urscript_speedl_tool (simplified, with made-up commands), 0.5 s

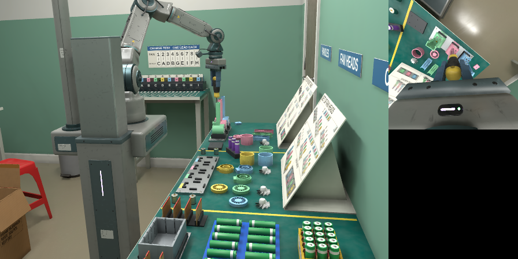R 95 230 1789, -1 100 0, -50 0 86, 31. Base. Camera 1285, -1 24 97, 100 4 0

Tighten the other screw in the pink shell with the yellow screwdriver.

speedl(in_tool([-0.002, -0.006, -0.014, 0.01, 0.02, -1.38]), a=5)
rq_move(254)
set_base([0.000, 0.000, 0.000])
